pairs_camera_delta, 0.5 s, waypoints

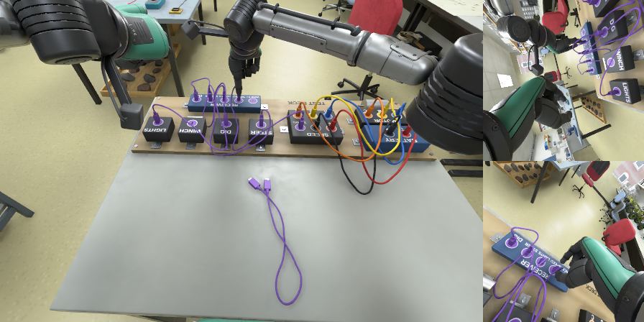R -7 -201 583, 1 64 77, -1 -77 64, 9, tips 15 29 125, 15 64 125, 6 43 74, -10 40 66, -21 39 59. L -193 -186 405, -56 -10 82, -74 50 -45, 13, tips 15 -27 124, 15 -67 125, 6 -44 74, -10 -40 66, -22 -39 60. Base. Head 0 40. Camera 399, 0 -64 -77

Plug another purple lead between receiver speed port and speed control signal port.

R: position x=+1 y=+1 z=-2 rotation rx=+0.0 ry=-0.1 rz=+0.1 grip=-9 thumb thumb_x=+0 thumb_y=+8 thumb_z=+0 index index_x=+0 index_y=-7 index_z=+0 middle middle_x=+0 middle_y=+0 middle_z=+0 ring ring_x=+0 ring_y=+0 ring_z=+0 little little_x=+0 little_y=+0 little_z=+0 | L: position x=+0 y=+0 z=+0 grip=+1 thumb thumb_x=+0 thumb_y=+0 thumb_z=+0 index index_x=+0 index_y=+0 index_z=+0 middle middle_x=+0 middle_y=+0 middle_z=+0 ring ring_x=+0 ring_y=+0 ring_z=+0 little little_x=+1 little_y=+0 little_z=-1 | base forward=+0 left=+0 turn_left=+0.0 | head pan=+0.2 tilt=-0.1
